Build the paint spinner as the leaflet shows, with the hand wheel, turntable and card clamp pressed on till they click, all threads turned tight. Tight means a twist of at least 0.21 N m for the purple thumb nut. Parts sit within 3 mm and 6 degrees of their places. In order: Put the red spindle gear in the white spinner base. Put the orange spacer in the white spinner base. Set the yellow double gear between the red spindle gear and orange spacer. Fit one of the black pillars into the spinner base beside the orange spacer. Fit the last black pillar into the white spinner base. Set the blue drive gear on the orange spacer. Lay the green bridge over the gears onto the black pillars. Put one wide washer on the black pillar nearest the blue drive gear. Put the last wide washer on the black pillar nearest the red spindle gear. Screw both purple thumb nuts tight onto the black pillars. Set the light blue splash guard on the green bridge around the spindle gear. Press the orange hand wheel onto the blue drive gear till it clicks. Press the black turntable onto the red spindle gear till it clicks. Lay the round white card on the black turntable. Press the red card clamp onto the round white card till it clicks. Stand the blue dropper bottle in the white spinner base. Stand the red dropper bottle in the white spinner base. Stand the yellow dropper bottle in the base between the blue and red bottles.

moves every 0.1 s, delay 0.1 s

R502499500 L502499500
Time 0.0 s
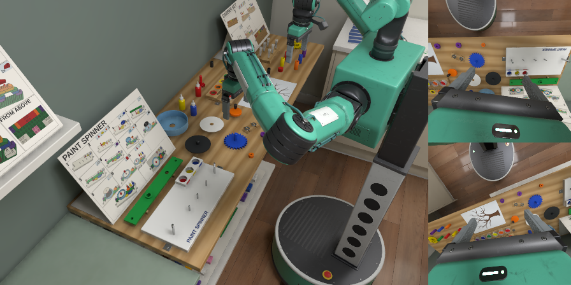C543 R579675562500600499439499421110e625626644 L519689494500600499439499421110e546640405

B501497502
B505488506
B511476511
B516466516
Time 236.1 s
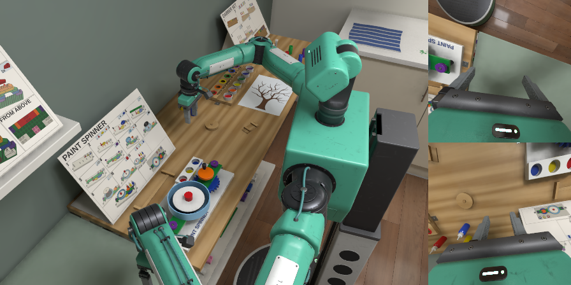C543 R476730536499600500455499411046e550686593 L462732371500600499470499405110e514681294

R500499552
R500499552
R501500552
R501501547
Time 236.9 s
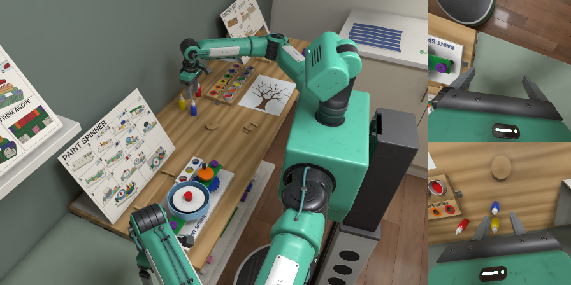C543 R475731578499600500455499411046e566686599 L463731371500600499470499405110e514681294

R501505506e499497500
R501504503e500500500
R501502501
hold
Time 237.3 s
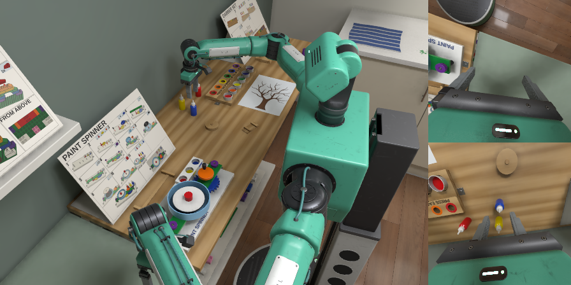C543 R475734581499600500455500411046e567685600 L463732371500600499470499405110e514682294

hold
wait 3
R501500499
hold
R501499499
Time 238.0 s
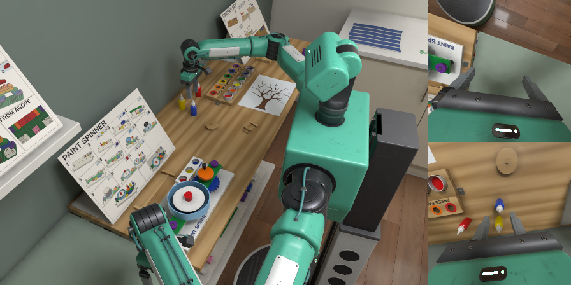C543 R475734581499600500455500411046e567686600 L462731371500600499470499405110e514682294

hold
hold
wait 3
R501509500
R501520500
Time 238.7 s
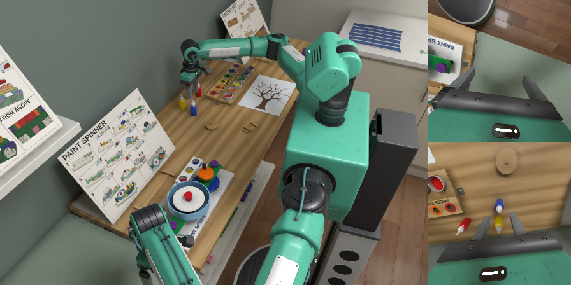C543 R475735581499600500455500411046e567686600 L463731371500600499470499405110e514682294

R502528500
R502531500
R502529500
R501525499
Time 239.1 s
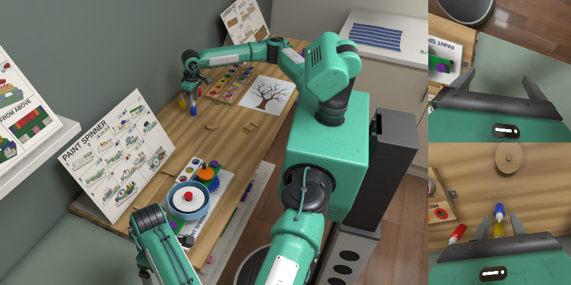C543 R475747581500600500455500411046e568690599 L462731371500600499470499405110e514682294

R501519500
R501513500
R501506500
hold
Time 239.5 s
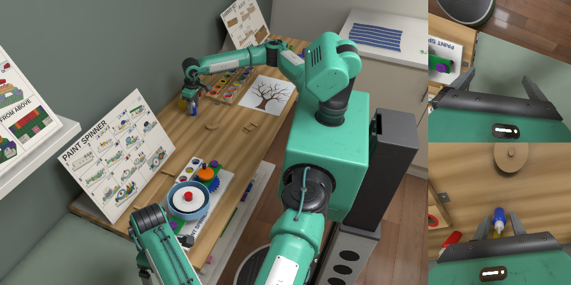C543 R475755581499600500455500411046e567693599 L462731371500600499470499405110e514682294

hold
R501499499500500500478
hold
R501499500
hold
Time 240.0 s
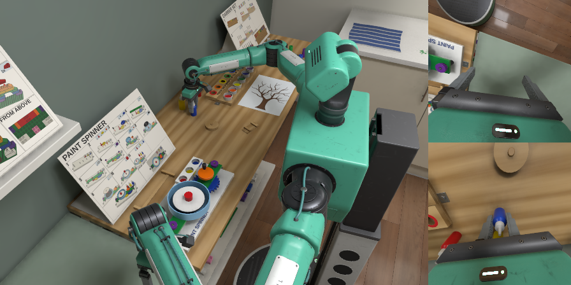C543 R475755581499600500455500411028e567693599 L463731371500600499470499405110e514682294

hold
R501499500500500500494
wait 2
R501487500
R501473499
R501460496
